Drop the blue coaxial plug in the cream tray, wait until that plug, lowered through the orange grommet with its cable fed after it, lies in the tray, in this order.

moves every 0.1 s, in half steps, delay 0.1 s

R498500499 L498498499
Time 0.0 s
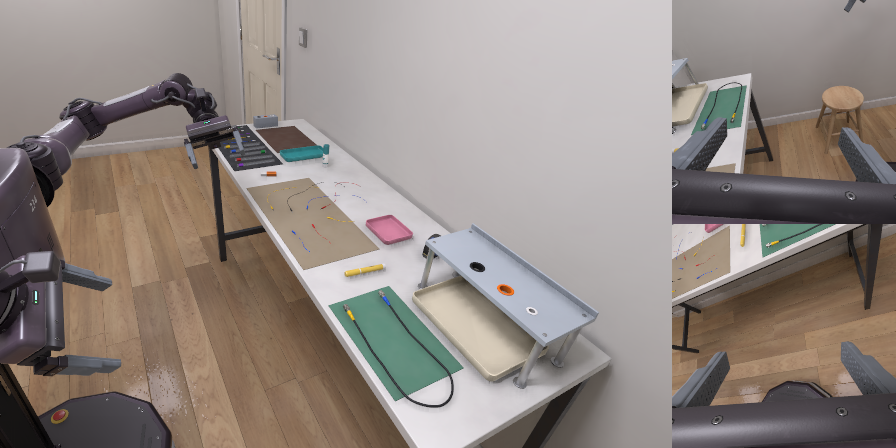C533 R433608345544573552540535416110e348598271 L435608484540533415409522466110e331605525

R498496499 L498494499
R499486498e502486501 L499484498e502486501
R499472498e500470500 L499472498e500470500
R496460499e502460501 L496460499e502462501
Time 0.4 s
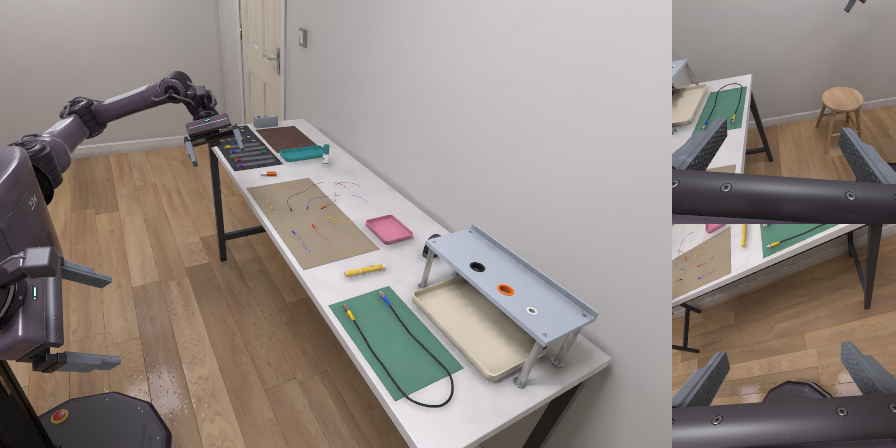C533 R433604345544573552540535416110e348594271 L436605484540533415409522466110e331602525

R496452499e504454499 L496452499e504458501
R498446499e506450500 L498446499e506456500
R499452498e504454499 L501452498e504458501
R499462498e502462501 L499462498e502460501
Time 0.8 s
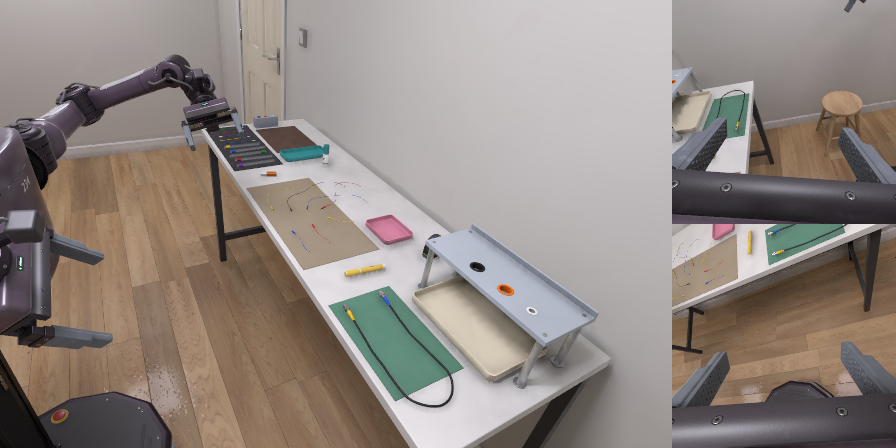C533 R433593345544573552540535415110e349584271 L436594484540533415409522465110e332593525

R498462499e500462500 L499462498e500460500
R498464499e502464501 L498462499e502464501
R498466499e502466499 L496464499e502468501
R498464499e502464499 L497466497e502466501
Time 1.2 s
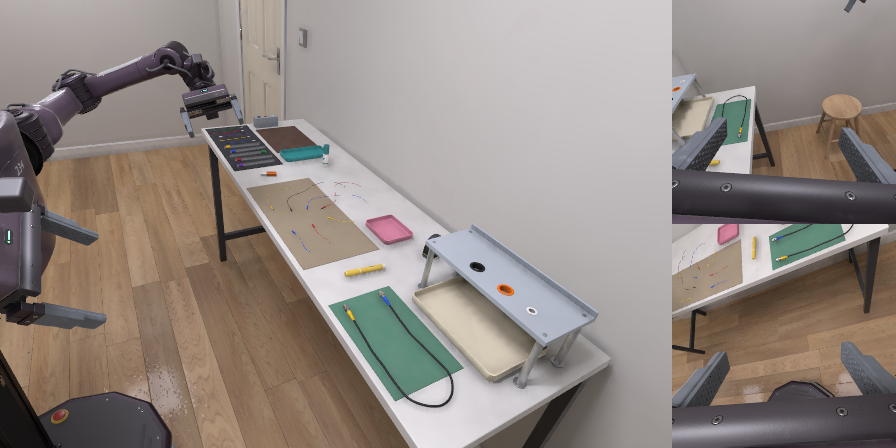C533 R433585345544573552540535416110e349576271 L435586484540533415409522466110e332585525

R498462499e502462501 L499462498e502462501
R499466498e500466500 L498464499e502464501
R497468497e500468500 L498466499e502468501
R496466499e502466499 L498466499e502468501
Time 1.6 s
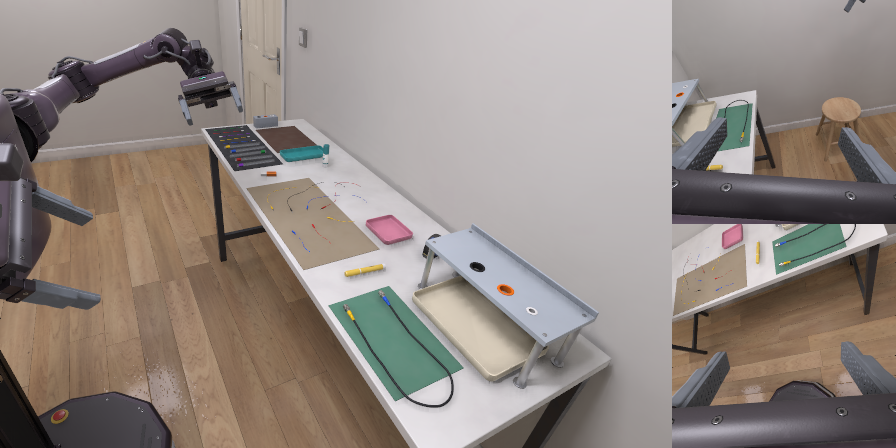C533 R433578345544573552540535416110e349569271 L436579484540533415409522466110e332577525

R498468499e501464498 L498466499e502466501
R499476498e496468501 L499474498e498464499
R499488498e496482501 L497488497e498478499
hold
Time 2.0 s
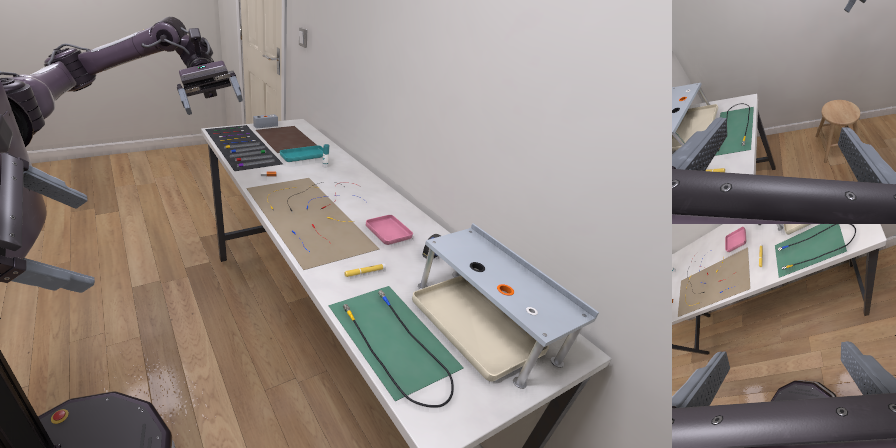C533 R433573345544573552540535416110e348563271 L436573484540533415409522466110e331570525

hold
hold
hold
hold
R496498499 B503498503
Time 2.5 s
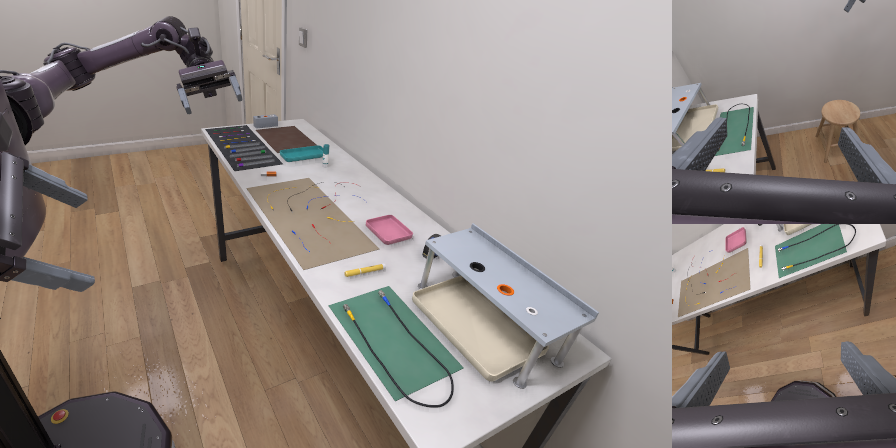C533 R433573345544573552540535416110e348563271 L435573484540533415409522466110e331570525

B510495509
B518491517
B525486524
B533482530
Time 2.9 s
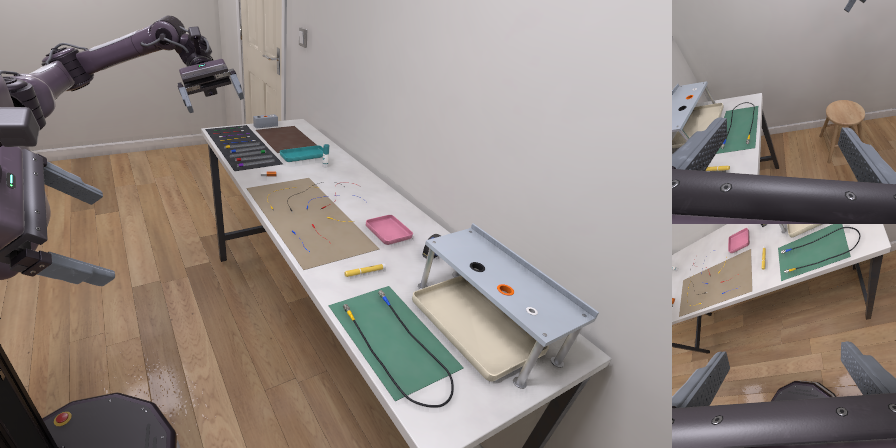C533 R442572349542573554544535418110e362563270 L438573487544533417411522461110e333570523

B540479536
B545477542
B549475546
B553474549
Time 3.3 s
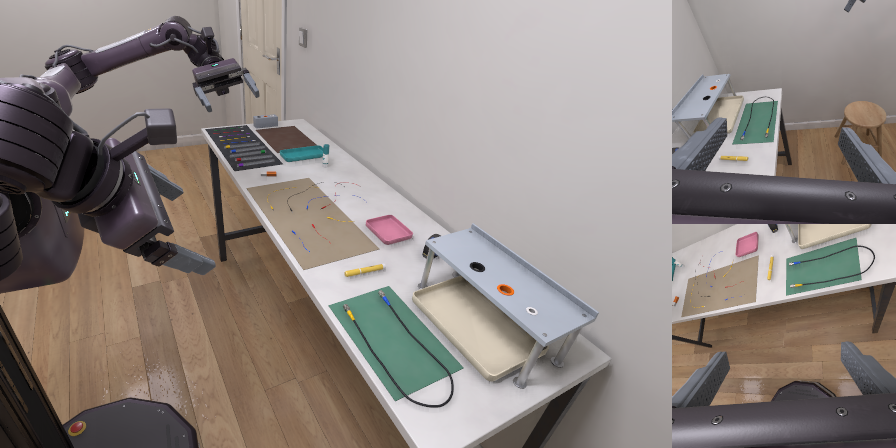C533 R469573357534573559554535424110e398563270 L448573494554533423416522450110e338570517

B556473552
B558472553
B557471553
B556472552
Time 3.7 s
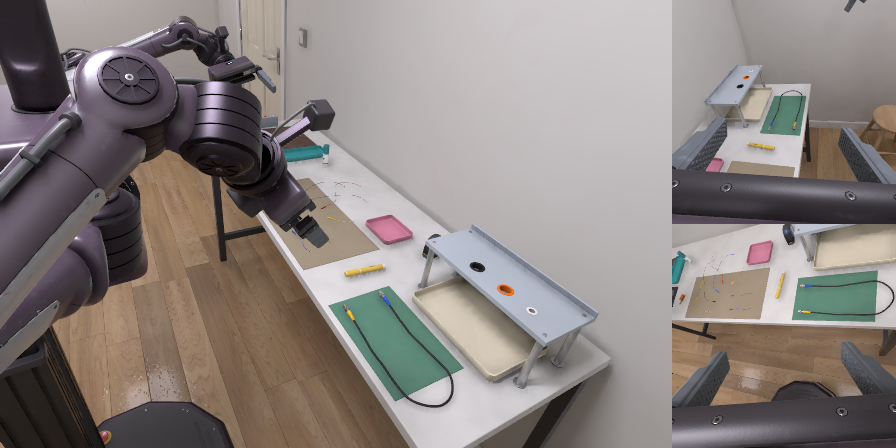C533 R501573375524573563566536434110e445563277 L458574506566533433425522437110e345570511

B554473550
B551474547
B546476544
B541479539
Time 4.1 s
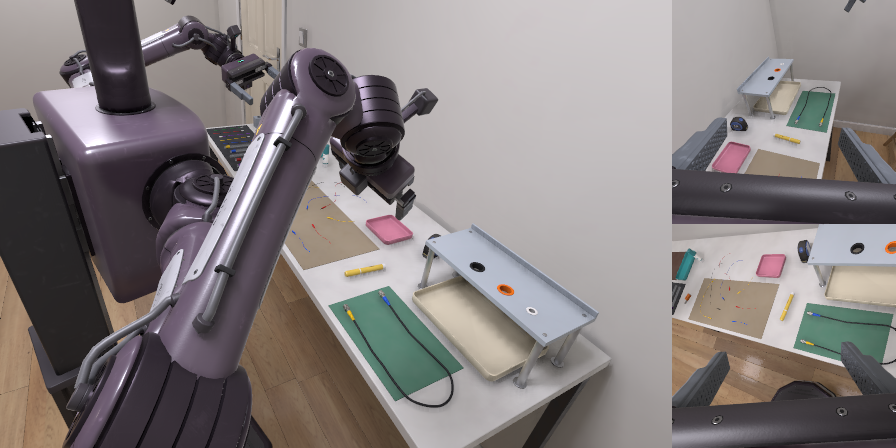C533 R527573394515573566575536444110e486563289 L465573518575533443435522427110e353570506

B535482532
B528486526
B520489519
L494498498 B512493512
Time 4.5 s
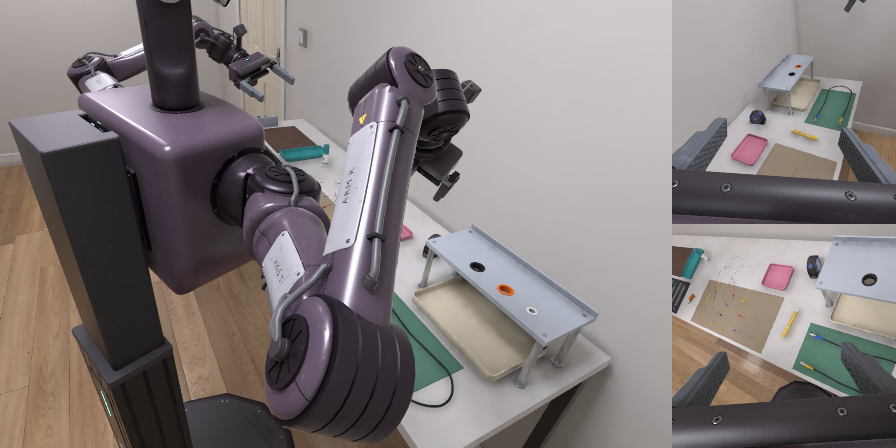C533 R540573408509573567579536451110e508563299 L468573526580533450442522422110e357570504

B505497505
hold
hold
hold
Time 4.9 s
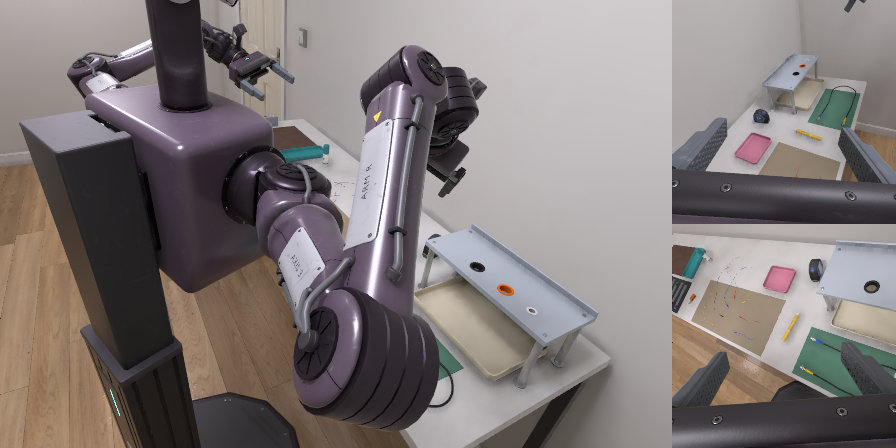C533 R541572408509573567580535451110e510563300 L467573526580533450442522421110e358570504

hold
hold
hold
hold
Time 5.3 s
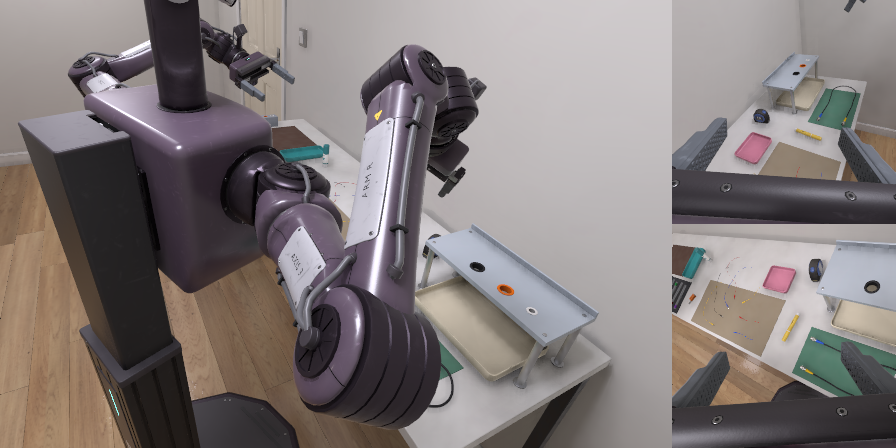C533 R541573409508573567580536451110e511563300 L468574527580533450442522421110e358570504

hold
R501510496499496498460
R507524496499492498460
R515550492495484494460e510518501
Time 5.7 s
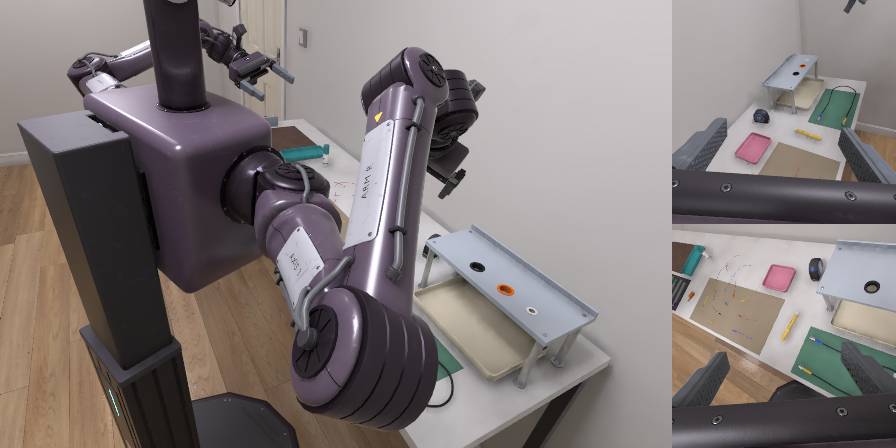C533 R542575409507574567582534453110e510563300 L468573526580533450442522421110e358570504

R522576488493476489500e527536506
R527590485491472487460e516528503
R527596485491470487460e496502499
R525598485491470487473
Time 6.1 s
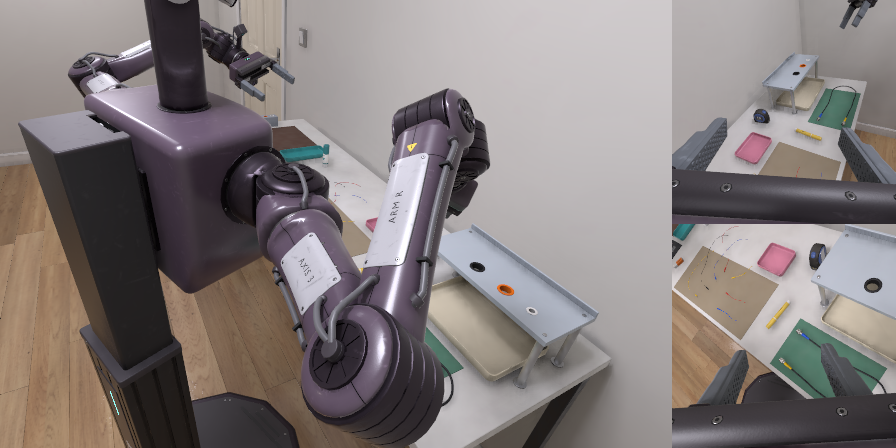C533 R548594406500577563592525470058e512568300 L468573526580533450442522421110e358570504

R525598485489468486500
R528598483490468484500
R530598484492470485500
R530598484491470487500
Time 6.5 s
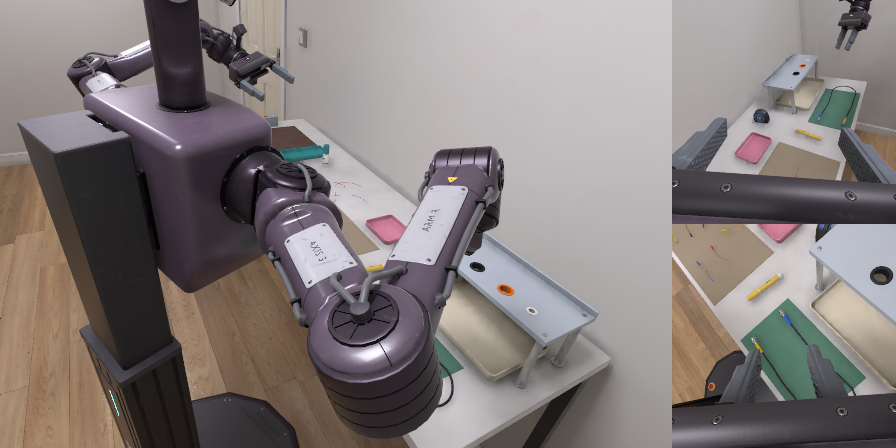C533 R554617403493582557599513492044e515562301 L468573526580533450442522421110e358570504

R527596485489468486500e550492521
R527596485490468484500e553498526
R529596486492470485500e551504524
R530598484491470487500
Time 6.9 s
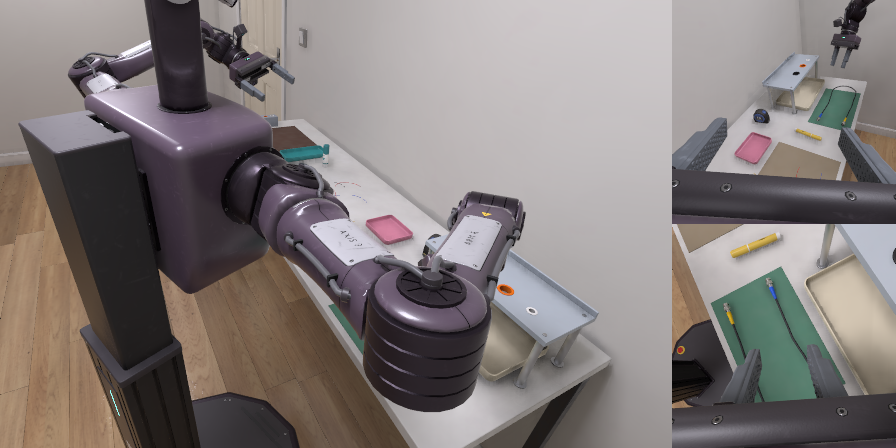C533 R561639400489587549599504516044e526561306 L468573526580533450442522421110e358570504

R530596484489470486500 L499500498
R529592486489470486500
R525584487491472487500
R517558491495482490500
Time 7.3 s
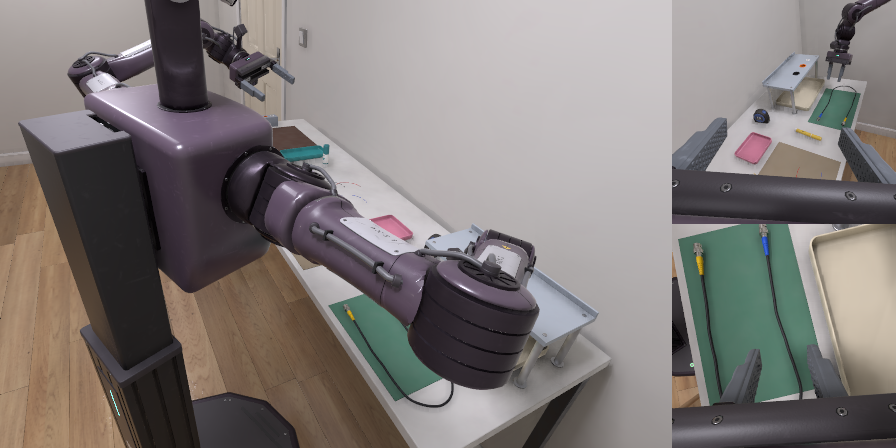C533 R567660398487591539592497538044e537564314 L468574526580533450442522421110e358570504

R509530492497490495500
R501510496
R499502498
hold
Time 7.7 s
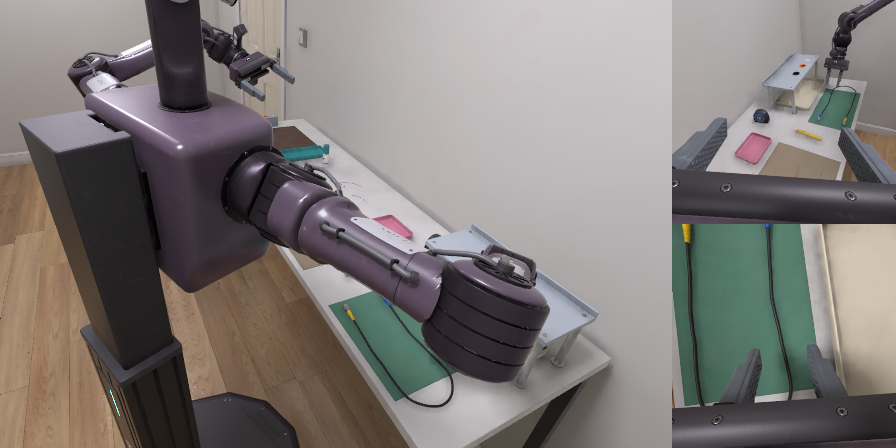C533 R568664397487592538590495543044e539566315 L468573526580533450442522421110e358570504

hold
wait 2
R498496499
hold
hold
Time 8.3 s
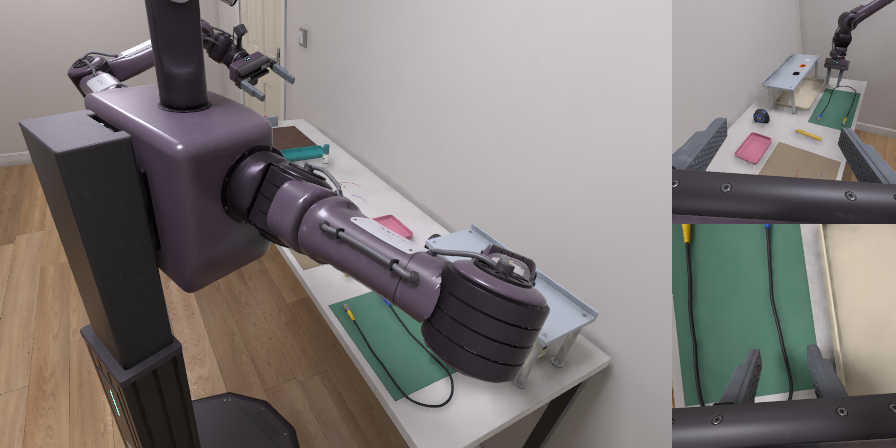C533 R568664397487592538590495542044e539566315 L468573526580533450442522421110e358570504

R499498498
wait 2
R499512498501500498480
R501526498
R501536498
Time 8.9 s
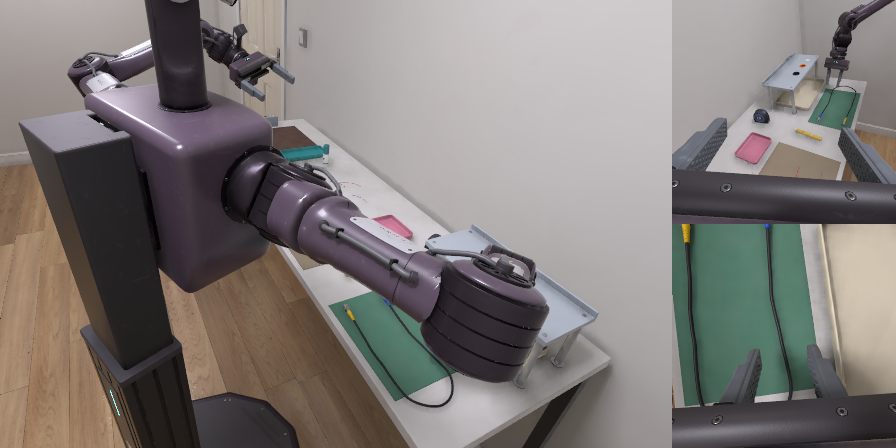C533 R568666396488592538590495542044e540566316 L468573526580533450442522421110e358570504

R501542496
R501544496
R499540498
R499528498
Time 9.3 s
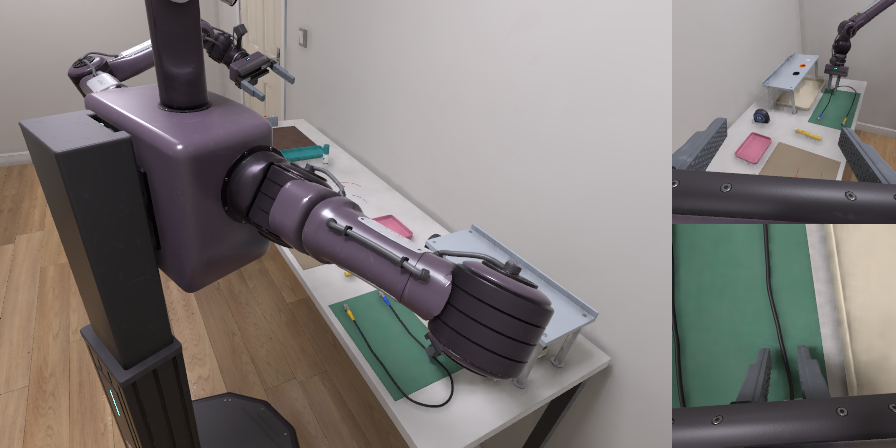C533 R569675396487592538590495543024e543568318 L468573526580533450442522421110e358570504

R499514498
R499504498
R499506498500500500476
hold
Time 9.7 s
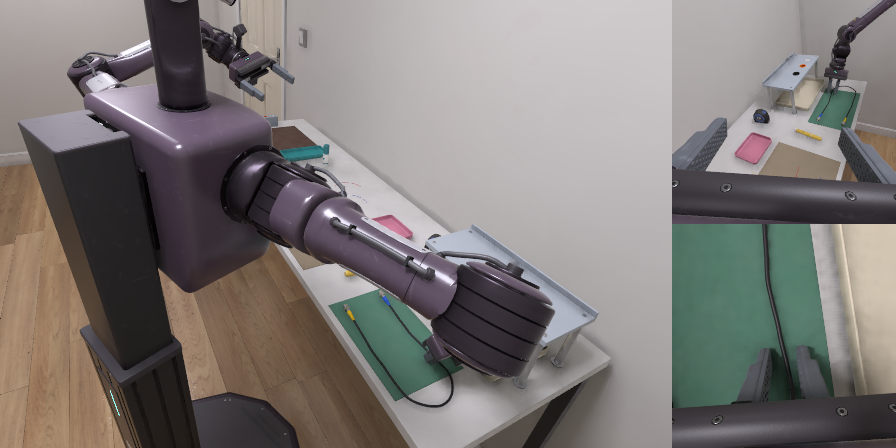C533 R569677396488592538590494543024e544569319 L468573526580533450442522421110e358570504

hold
hold
hold
R510504503
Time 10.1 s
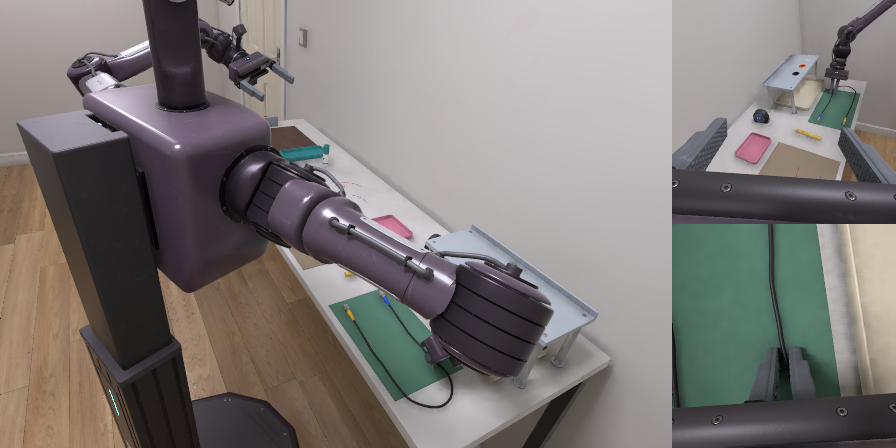C533 R568678396487592538590495543003e544569319 L468573526580533450442522421110e358570504

hold
hold
hold
hold
R505494504
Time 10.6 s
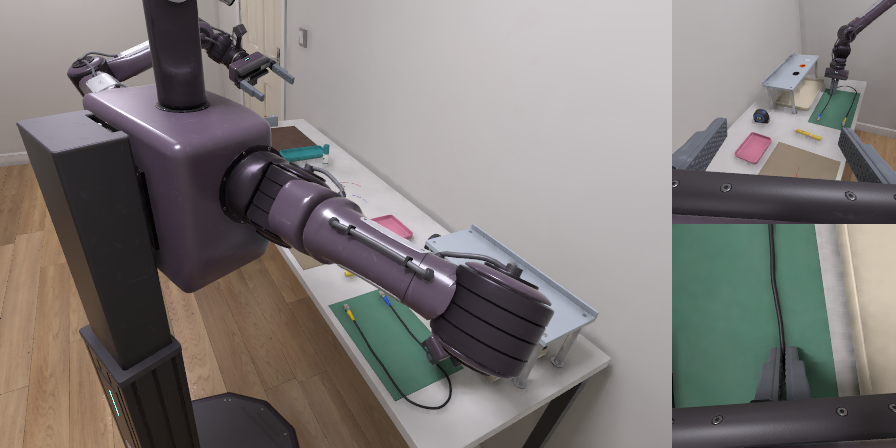C533 R568678396487592537590496543003e544569319 L468573526580533450442522421110e358570504

R505480506
R496460507500500500500
R490442512
R485434516499498502500
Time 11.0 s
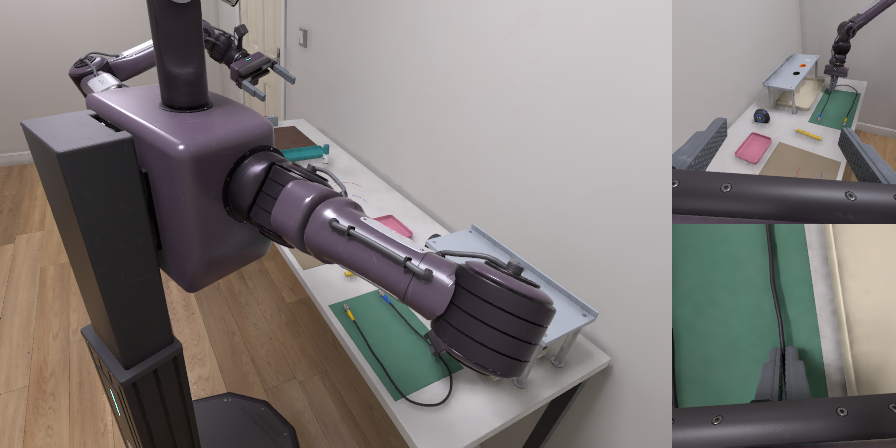C533 R568670398488592538590495543003e542567317 L468573526580533450442522421110e358570504

R485432521e493502496
R483432528499498504500e499508498
R481432534499498504500
R478434539497496503500
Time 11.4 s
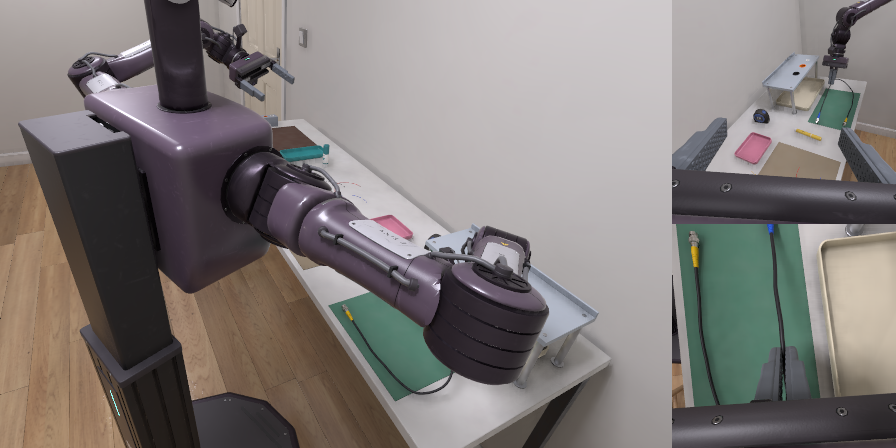C533 R565655404485592537590497544003e541567316 L468573526580533450442522421110e358570504

R474434544
R472436544499498504500
R475440541499498504500
R483450530499498502500
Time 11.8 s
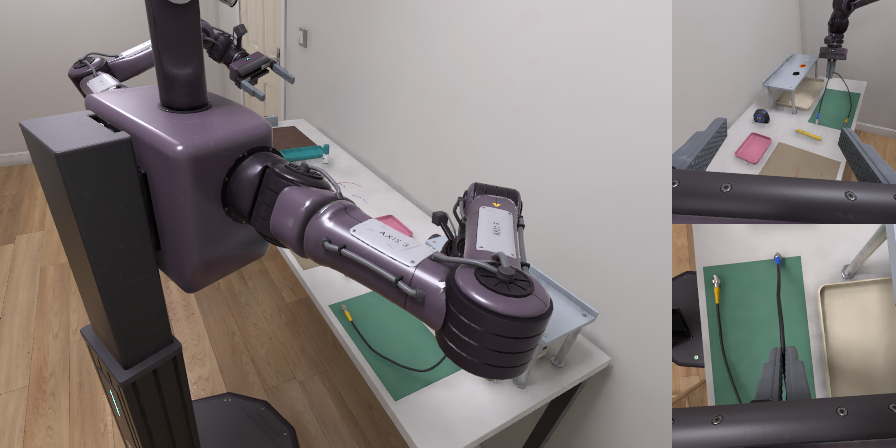C533 R560641414483592535589499546003e545570320 L468573526580533450442522421110e358570504

R490460518499498502500
R496462505
R503460497500502500500
R507450492500504500500
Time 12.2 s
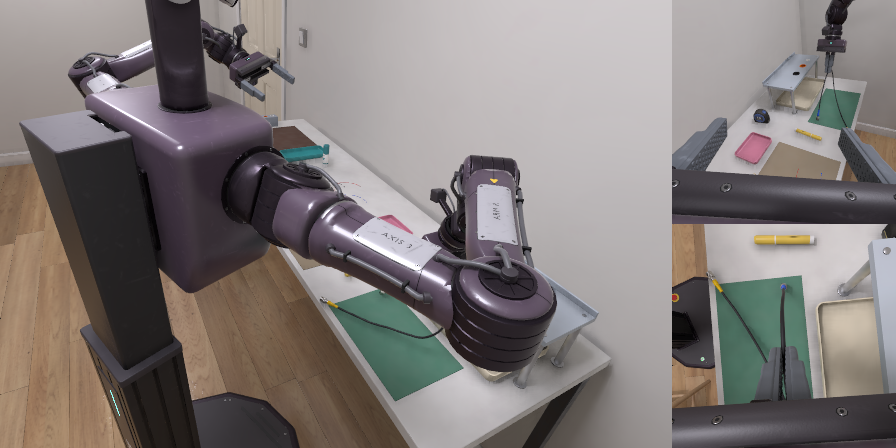C533 R559632416482592535589500546003e547570322 L468573526580533450442522421110e358570504

R512440489500504500500
R511452491502504501500
R506472493
R506480493500504500500
